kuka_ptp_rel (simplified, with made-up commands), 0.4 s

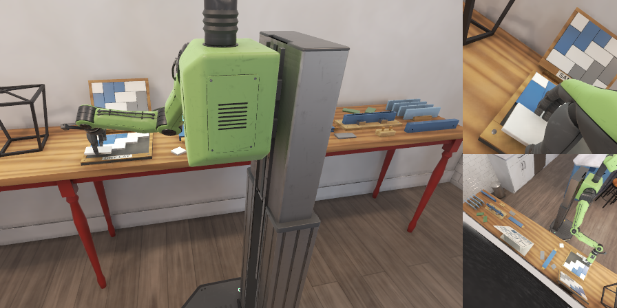R joints 14 41 83 -91 81, 468 -550 56, 4 -6 -100, 2 -100 6, 45, tips 15 16 124, 24 76 125, 6 76 125, -10 43 56. Torso joints 723. Base. Camera 157 548 628, -20 -84 -51, -97 22 2

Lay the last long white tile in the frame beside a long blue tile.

PTP_REL {A1 5.01, A2 -1.56, A3 -6.70, A4 -1.79, A5 -3.94}
GRIP(30.3)
